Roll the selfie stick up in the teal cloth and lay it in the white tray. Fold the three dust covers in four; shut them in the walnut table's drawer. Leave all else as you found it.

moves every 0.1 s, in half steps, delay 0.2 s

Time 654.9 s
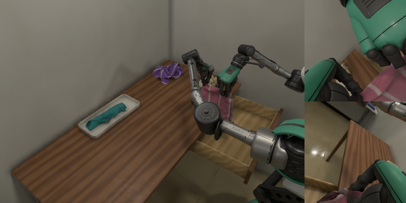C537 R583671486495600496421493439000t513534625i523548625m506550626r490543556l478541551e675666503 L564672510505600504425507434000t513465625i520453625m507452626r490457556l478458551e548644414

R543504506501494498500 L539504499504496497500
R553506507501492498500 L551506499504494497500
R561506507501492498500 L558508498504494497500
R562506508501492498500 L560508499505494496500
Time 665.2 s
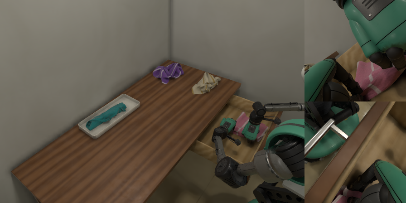C537 R635754489530587540448550431000t513534625i523548625m506550626r490543556l478541551e712690484 L611754508534582545450557434000t514465625i520453624m507452626r490457556l478458551e572698395

R502500501t504525491i498491496m499491494r500500501l500500501 L500502500499500502500t504475490i500509496m498509493r500501502l500500501
Rt503509497i501507501m500504498r500497503l501499503 Lt502491496i503496500m499495497r500502504l501501503
R500500500t502495499i501517501m501515499r500498506l501498507 Lt501505499i504482501m500482500r500502508l501502507
Rt502492500i501520501m502517500r500498509l500499504 Lt501510500i503482501m500482500r500501505
Rt501489501i500512498m501514501 Lt500513501i502483500m500485500
Rt500494501i500508499m500506501r500501503l500500502 Lt500506501i501493500m500495500r500500502l500500502
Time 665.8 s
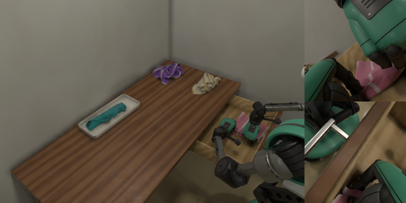C537 R635754489530587540448550431004t514536624i523553627m505555625r490540559l479540554e712690484 L611755508534583545450556434002t515463623i522447625m506445625r490459560l479460554e571698395

Rt500498500i500505500r500501501
Ri500503501 Lt500502500i500501500r500500502
Rt500501500l500500501 Lm500501500r500500502l500500501
Lt501503500
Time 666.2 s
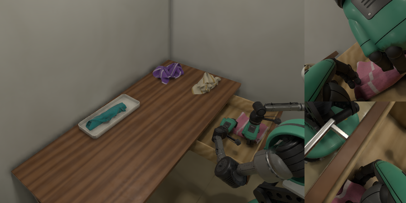C537 R635754489530587540448550431026t515526624i523566625m506567625r490541566l478540558e712690484 L611755508534583545450556434026t515473624i524432625m506432625r490459565l479461559e571698395

R500502500 Lr500501501
Ri501503500m501502500 Lt501503501
Rl501499501
hold
Ri501504501m500503501
hold
Lt500503501
hold
Ri500504501
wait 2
R499498497i500505501m500502501 L499498497t501504501
R497492494 L497492496
R492482491 L493484492
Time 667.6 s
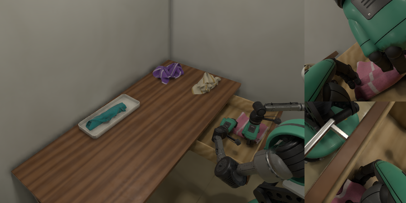C537 R635754489530587540448549431026t515527625i524567625m506567625r490541566l479539560e712690484 L611755508534583545450556434025t515473624i524433625m506433625r490460566l479461560e571698395

R491472488i501500500m500499500 L492476489t500501500
R491466488500502500500i500497500 L490472485t499498499
R491462488497502501500 L488470484498500499500
R490452494492504507500i500497500m500499500 L485466482497498501500
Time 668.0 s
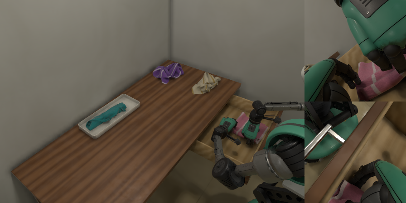C537 R633750488530587540448549431029t515526625i524571626m506569626r490541566l479539560e711690484 L610752506533583545450556434029t516476625i524433625m506433625r490460566l479461560e568697393

R491440500486508513500 L482458479496496503500t500499500
R494430503482510515500 L479450472495494504500
R494424506479510518500 L475444467494494503500e425432483
R493426512479514518500 L474442465491494504500
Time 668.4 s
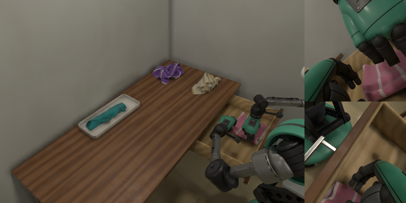C537 R631740486526590533443543430026t515526625i524567626m506568626r490541566l479539560e712688486 L606744502532584544450554432027t515474624i524433625m506433625r490460566l479461560e559693388

R490434517481518517500 L474442465491492504500
R488452521488520514500 L475446467492492502500e443404495
R487466523493520512500 L480452470492494502500
R488474525495520509500 L482456471492494502500
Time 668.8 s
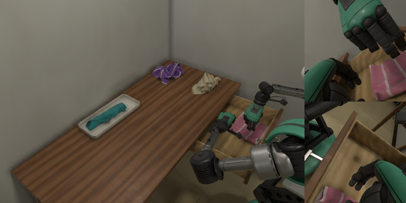C537 R629724488516597517431524431026t515526625i524567626m506568626r490541566l479539560e717684487 L600732495526587541452549427026t515474625i524433625m506433625r490460566l479461560e542674386

R485474531495524509500 L474454469494490503500
R480472535496530511500 L469448466494488503500
R479472537498532512500 L463450463494486503500
R480472539499532511500 L459454463494484503500
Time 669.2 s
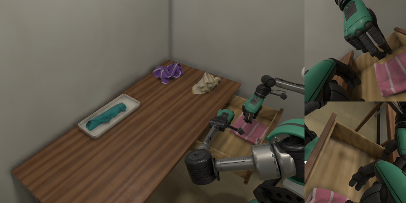C537 R626718493511599510419515443026t515526625i524567626m506568626r490541566l479539560e718682488 L595722488522590538456544422026t515474625i524433625m506433625r490460566l479461560e537668378

R478470538497530510500 L454458463492482502500
R479470537496530511500 L452458464493482501500
R479472537498532512500 L452460464495482502500
R480472535498532512500 L453460462495480502500
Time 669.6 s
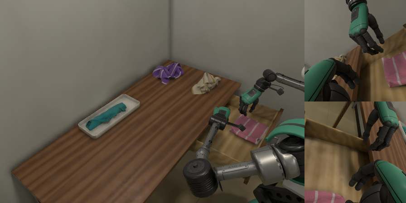C537 R621711501504600506407506463026t515526625i524567626m506568626r490541566l479539560e718682488 L585711480515592536465539415026t515474625i524433625m506433625r490460566l479461560e535665366

R480472535496530511500 L453460462495480502500
R479472537496530511500 L452460464495480502500
R479472537499532511500 L452460464495480502500
R480472535499530511500 L453462465495482502500
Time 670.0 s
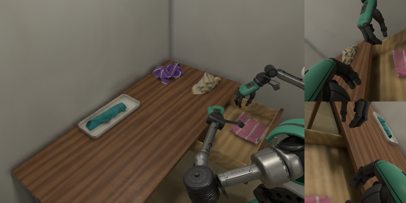C537 R617705509496600503401497486026t515526625i524567626m506568626r490541566l479539560e717683488 L574703472509594534478535409026t515474625i524433625m506433625r490460566l479461560e534659355

R483474530497526510500 L460468468495484502500
R486480524498522508500 L470472476496488500500
R490488517500514504500 L480482486497492501500
R495494509501508503500 L490492494
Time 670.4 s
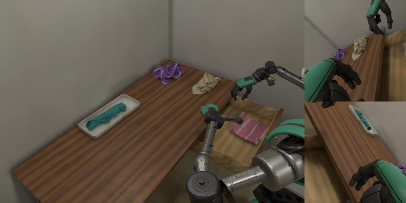C537 R612699517489599502401489508026t515526625i524567626m506568626r490541566l479539560e715684489 L564695465503595531490531406026t515474625i524433625m506433625r490460566l479461560e535653346

hold
hold
hold
B500500505
